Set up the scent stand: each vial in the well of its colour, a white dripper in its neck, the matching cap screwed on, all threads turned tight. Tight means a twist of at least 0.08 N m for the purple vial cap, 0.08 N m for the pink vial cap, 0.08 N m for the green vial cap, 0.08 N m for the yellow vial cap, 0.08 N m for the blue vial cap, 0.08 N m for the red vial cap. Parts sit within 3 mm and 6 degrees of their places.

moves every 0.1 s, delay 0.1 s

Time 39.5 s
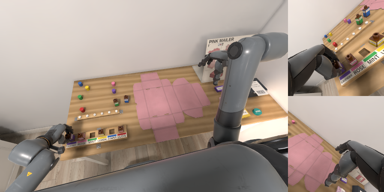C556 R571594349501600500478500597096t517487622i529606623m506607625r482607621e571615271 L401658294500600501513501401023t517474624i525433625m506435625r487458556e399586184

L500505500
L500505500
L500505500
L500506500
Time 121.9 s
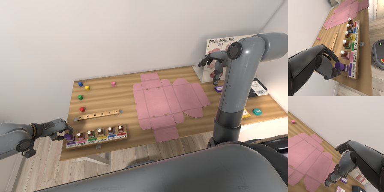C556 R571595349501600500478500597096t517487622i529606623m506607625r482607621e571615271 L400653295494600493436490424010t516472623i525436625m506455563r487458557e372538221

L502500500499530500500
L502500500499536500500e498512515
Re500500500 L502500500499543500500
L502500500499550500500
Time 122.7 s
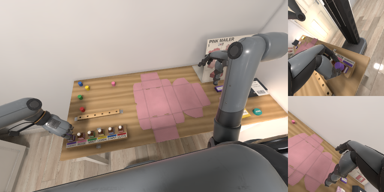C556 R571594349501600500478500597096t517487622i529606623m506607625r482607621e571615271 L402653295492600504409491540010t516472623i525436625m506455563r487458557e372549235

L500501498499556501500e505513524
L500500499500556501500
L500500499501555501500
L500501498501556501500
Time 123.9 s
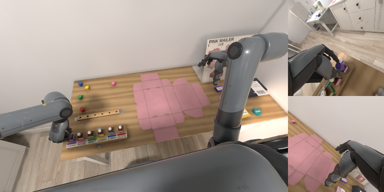C556 R571595349501600500478500597096t517487622i529606623m506607625r482607621e571615271 L402652294502600510518490598013t516473623i525434625m506455563r487458557e374555248

L501495502500449499500i500497500
L500498502500447499500m500500501r500500501
L499500502500446499500t501502500m500501505r500501505
L499500502500446499500i500499500m500500506r500501507e496487482
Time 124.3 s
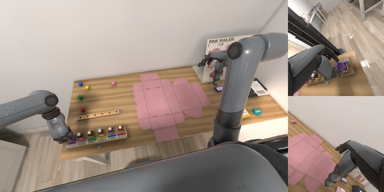C556 R571595349501600500478500597096t517487622i529606623m506607625r482607621e571615271 L402650294495600508446490584017t516476623i526431625m506455564r487458557e373553244

L499500502500446500500m500500506r500502506
L498500502501447500500m500500506r500501505
L498500500501447499500m500500505
L498500500501446499500m500501504r500500503
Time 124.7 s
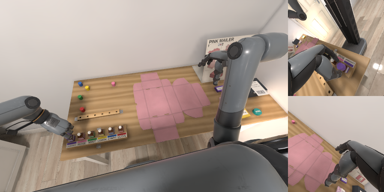C556 R571595349501600500478500597096t517487622i529606623m506607625r482607621e571615271 L402650295490600502402490519018t516477623i526430625m506456572r487460565e371547235

L498500500501448500500
L497500499500451500500m500500501
L498500499501457500500
L499500499501469500500
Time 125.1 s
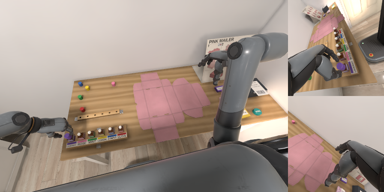C556 R571595350501600500478500597096t517487622i529606623m506607625r482607621e571615271 L400650295492599494416490447018t516477623i526430625m506456574r487460567e372539226

L500500499501478500500
L499501499501481500500
L500501499501481500500
L500500499500481500500
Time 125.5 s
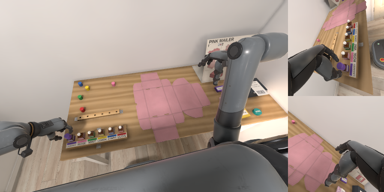C556 R571595349501600500478500597096t517487622i529606623m506607625r482607621e571615271 L399650295494599492439490421018t516477623i526430625m506456575r487460567e373535221

L501500499500481500500
L500500499501480500500
L500500499501479499500
L500500500501479499500
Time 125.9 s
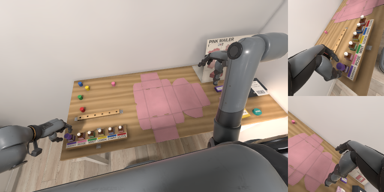C556 R571595349501600500478500597096t517487622i529606623m506607625r482607621e571615271 L400650294496599490464490407018t516477623i526430625m506456575r487460567e373537217

L499500501500479500500
L499500500500472500500e501512488
L500499499501459500500
L500500497501449500500
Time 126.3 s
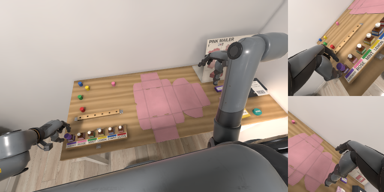C556 R571594349501600500478500597096t517487622i529606623m506607625r482607621e571615271 L399650294500599490503490401018t516477623i526430625m506456575r487460567e373540213

L500500498501446500500
L501502498500447500500e505550495
L502505498499447500500
L503507498499446500500
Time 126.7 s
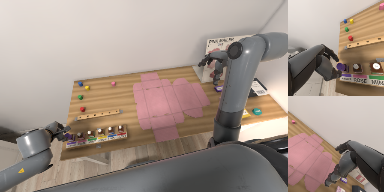C556 R571594350501600500478500597096t517487622i529606623m506607625r482607621e571615271 L399651294507600494573490432018t516477623i526430625m506456575r487460567e375557208

L503508498499446500500e519564512
L504506498499452500500t500496500i499505500e520553516
L505504499499460500500e520543516
L504502500499473500500t500496500e515528512
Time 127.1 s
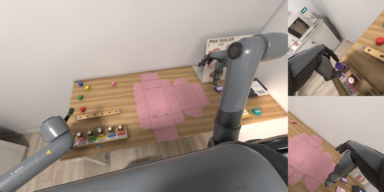C556 R571594349501600500478500597096t517487622i529606623m506607625r482607621e571615271 L400653293510599500599490500015t517476623i525432625m506456575r487460567e382581211

L502501501499488500500t500497500i499505500
Lt501500500i500502500
Lt501494499i499508498m500500499r500499499
Lt502486497i499514495m500500497r500500497
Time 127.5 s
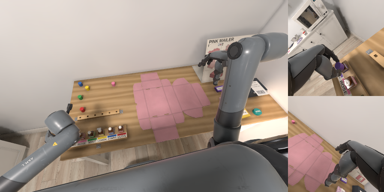C556 R571595350501600500478500597096t517487622i529606623m506607625r482607621e571615271 L401653293510599501598490517012t516474623i525435625m506456575r487460567e386589214

L501500500t502481495i498518493
L501500500m500500497r500500497
L501500500500508500500t503481494i498519493m500500497r500500497
L500500500500522500500m500500497r500500497
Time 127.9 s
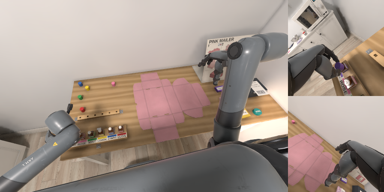C556 R571595349501600500478500597096t517487622i529606623m506607625r482607621e571615271 L401653293510599501598490516009t515472623i525437625m506456571r487460563e386589214

L499500500500537500500m500500497r500500497
L498500501500549499500t505482495m500500497r500500497e478449486
L499500502500556499500
L499500502500558500500m500500497r500499497
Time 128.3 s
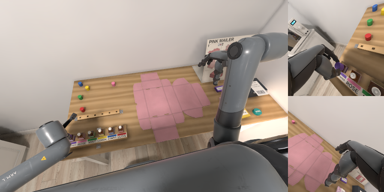C556 R571595350501600500478500597096t517487622i529606623m506607625r482607621e571615271 L400654293509599495591490459009t515472623i525437625m506456567r487460560e379575210

L500500502500559499500e487439500
L500500502500558499500
L500500502500556499500m500499498r500499499
L501500501500553499500
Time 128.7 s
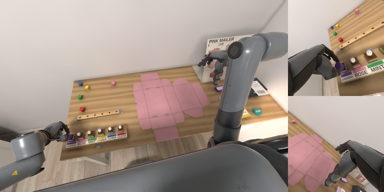C556 R571594349501600500478500597096t517487622i529606623m506607625r482607621e571615271 L400653294502599490527490404009t516472623i525437625m506456565r487459557e374551210

L501500501500544499500
L500500501500533499500
L499500501500527499500
L499500501500523500500
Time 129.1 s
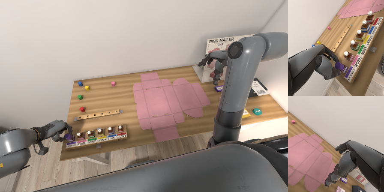C556 R571594349501600500478500597096t517487622i529606623m506607625r482607621e571615271 L400653295497599490469490406010t516472623i525437625m506455564r487458557e373542215

L500500501500520501500
L501500500500518501500
L501500499499519500500
L501500499499521500500
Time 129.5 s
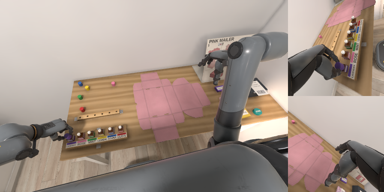C556 R571594349501600500478500597096t517487622i529606623m506607625r482607621e571615271 L400653295494600492442490419010t516472623i525436625m506455564r487458557e372537222

L502500499499522500500
L502500500499521500500
L501500500500520500500
L500500500500513500500
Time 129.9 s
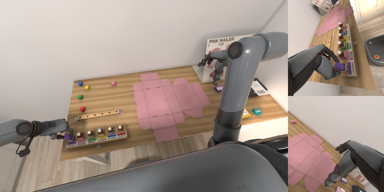C556 R571594349501600500478500597096t517487622i529606623m506607625r482607621e571615271 L401653295492600494420490440010t516472623i525437625m506455564r487458557e372537226

L500500500499506500500
hold
L500500500500500500500
hold
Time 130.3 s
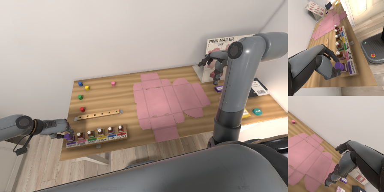C556 R571594349501600500478500597096t517487622i529606623m506607625r482607621e571615271 L401653295492600494415490448010t516472623i525437625m506455564r487458557e372538228

Lt504481494i498520492r500499500
L500500500500508500500t505474491i498526489
L500500500500519500500t505473490i498527488
L500500500500525500500i498528488
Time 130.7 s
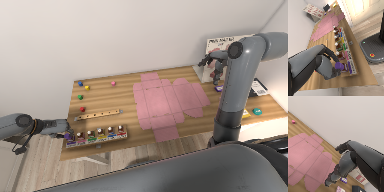C556 R571594350501600500478500597096t517487622i529606623m506607625r482607621e571615271 L401653295492600495411491455010t516472623i525437625m506455564r486457557e372539228

L501500500500526500500t505473490
L501500500499525500500
L501500500499523500500
L500500499500522501500
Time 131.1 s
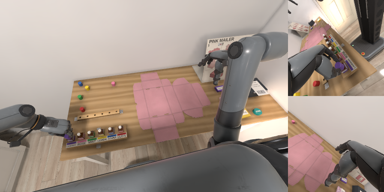C556 R571594349501600500478500597096t517487622i529606623m506607625r482607621e571615271 L401653295491600498401491491009t517471623i525437625m506455564r486457557e371543233

L500500499500521501500
L500500499499517500500
L500500499499512500500
L500500500500497500500
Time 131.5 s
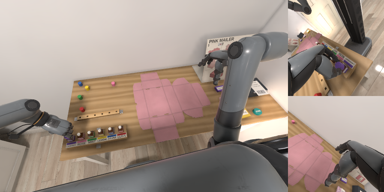C556 R571594349501600500478500597096t517487622i529606623m506607625r482607621e571615271 L401653295491600501402491518010t519472623i525436625m506455564r486457557e371546236

hold
hold
hold
hold
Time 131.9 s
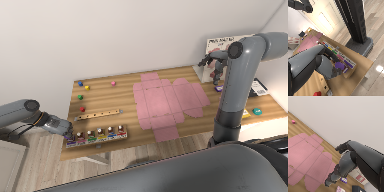C556 R571594350501600500478500597096t517487622i529606623m506607625r482607621e571615271 L402653296491600501401491513010t518472623i525436625m506455564r486457557e371546236

Lt501481494i498520492
Lt500494499i499506499
Lt500501500i500499500
L500499500t500501500i500499500
L500492504500501500500t500502500i500498500
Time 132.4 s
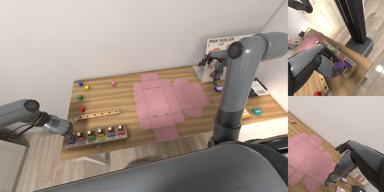C556 R571594349501600500478500597096t517487622i529606623m506607625r482607621e571615271 L402653296491600500401491513012t518473624i525435626m506455564r486457557e371546236

L500486513500503500500t500502500i500498500
L501488534501508501500t500506500i501494500m500501502r500501502
L503495554500513501500m500501506r500501505
L504502565500517500500t499504500m500500506r500502507e515529555
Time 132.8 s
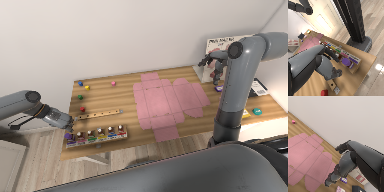C556 R571594350501600501478500597096t517487622i529606623m506607625r482607621e571615272 L402649306491600502403490521018t518477623i526431626m506455564r487458558e372547240

L503507567500519500500m500500506r500502506e524529561
L503513564501518501500m500500506r500501505e533530562
L503517559501517501500e543530561
L503520545501513501500r500500502e544526550
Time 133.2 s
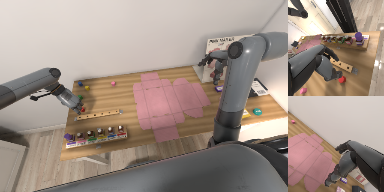C556 R571594349501600500478500597096t517487622i529606623m506607625r482607621e571615271 L403653333492600504412491546021t517480623i526428626m506456573r487460565e382560265

L502521533501508501500e543521539
L500515517501504501500m500500501
L499506505
hold
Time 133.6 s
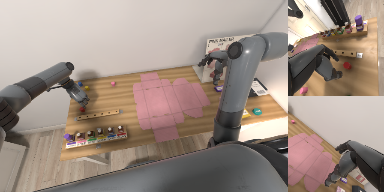C556 R571595349501600500478500597096t517487622i529606623m506607625r482607621e571615270 L404660345493600506418491556021t517480623i526428626m506456575r487460566e399570282

hold
hold
hold
L500501501
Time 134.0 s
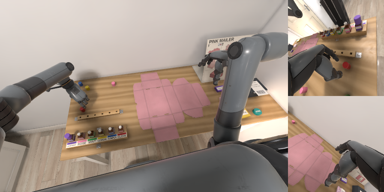C556 R571594350501600500478500597096t517487622i529606623m506607625r482607621e571615271 L404660345492599506418490556021t517480623i526428626m506456575r487460566e399570282

hold
hold
hold
L496507495
L492515490t500497500i500505499
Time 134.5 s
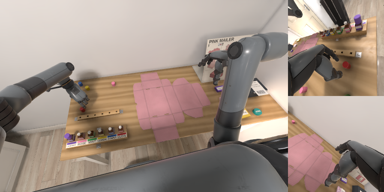C556 R571594350501600500478500597096t517487622i529606623m506607625r482607621e571615271 L404660346492599506418490556021t517480623i526428626m506456575r487460566e399570283

L492519490t500495500i500507499
L495519494
L498512497t500496500i500505500
Lt500496500i500504500
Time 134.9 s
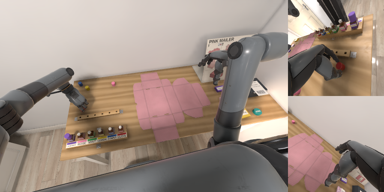C556 R571594350501600500478500597096t517487622i529606623m506607625r482607621e571615271 L401667342492600506418490556015t517476623i525434625m506456575r487460566e400574282

Li500504500
Lt500497499i500503499
L500500500t501490498i499509497m500500497r500500498
Lt502483495i499515494r500500497
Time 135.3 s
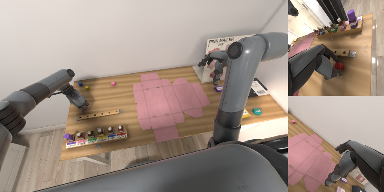C556 R571594350501600500478500597096t517487622i529606623m506607625r482607621e571615271 L400668342492599506418490556012t517474624i525436625m506456575r487460566e401574282

Lt502483495i499516494m500500497
Lt503482495i499517494m500500497r500500497
Lm500500497r500500497
Lm500500497
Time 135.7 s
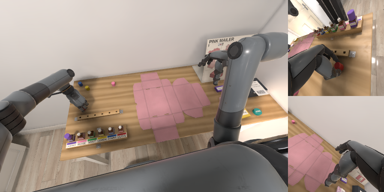C556 R571594349501600500478500597096t517487622i529606623m506607625r482607621e571615271 L401668342492599506418490556009t515472623i525437624m506456571r487460563e401574282

L500494500500499500500m500500497r500500497
L501483500500497500500
L507473496500492500500m500500497r500499497
L519467489500483500500e463474474
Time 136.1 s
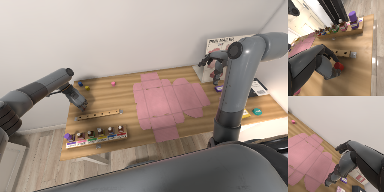C556 R571594349501600500478500597096t517487622i529606623m506607625r482607621e571615271 L401665342492599506416490554009t515472623i525437624m506456568r487460560e398572280

L529467483500475499500m500500497r500499498
L539472478500468499500
L546478475500463499500
L548483475500460498500t505483496m500499499r500499499e478476465
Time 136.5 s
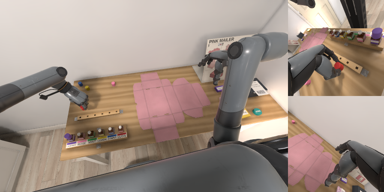C556 R571594350501600500478500597096t517487622i529606623m506607625r482607621e571615271 L412652336490599503403489523009t515472623i525437624m506456565r487459557e383561266

L546489476500460498500
L540493480501465498500
L535495482501469498500
L535496482501471498500e495509479
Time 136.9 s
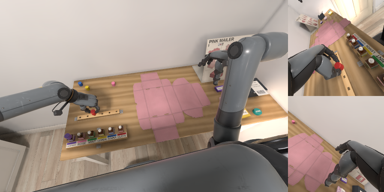C556 R571594350501600500478500597096t517487622i529606623m506607625r482607621e571615271 L431647326490599497406490467010t516472623i525437624m506455564r486458557e375553254

L536497481501472498500e497523477
L536497481501472499500e500536475
L540498480501471499500e506547477
L545500477501469499500e514555482
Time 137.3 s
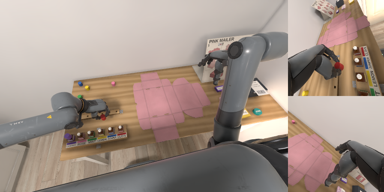C556 R571594349501600500478500597096t517487622i529606623m506607625r482607621e571615271 L444645318493600494424491436010t516472623i525437624m506455564r486458557e374561244

L544502478501472499500e519554488
L534506483502480500500e520544493
L520507490501489500500
L509504496
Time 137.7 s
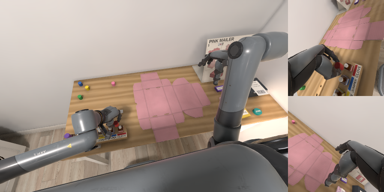C556 R571594350501600500478500597096t517487622i529606623m506607625r482607621e571615271 L464646308497600493458493409010t516472623i525437624m506455564r486458557e381582239

hold
hold
hold
L500501500
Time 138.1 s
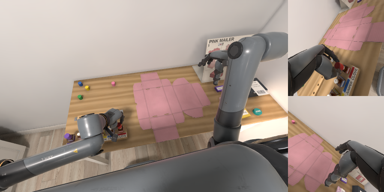C556 R571594349501600500478500597096t517487622i529606623m506607625r482607621e571615271 L466647307497600493462493408010t516472623i525437624m506455564r486458557e383585238

L500502500499500499500
L500503500
L500504500
L500506500
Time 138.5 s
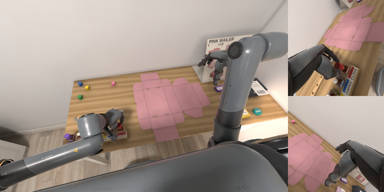C556 R571594349501600500478500597096t517487622i529606623m506607625r482607621e571615271 L466648307498600492462492408010t516472623i525437624m506455564r486458557e383585238

L500506500
L500506500
L500506500
L500505500
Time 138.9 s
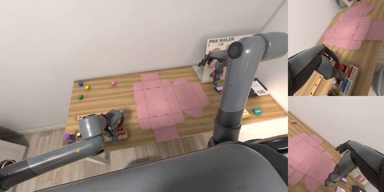C556 R571594349501600500478500597096t517487622i529606623m506607625r482607621e571615271 L466650307498600493462492408010t516472623i525437624m506455564r486458557e383586238

L500504499t505483495i498518494r500499500
hold
hold
L500500500500500500500
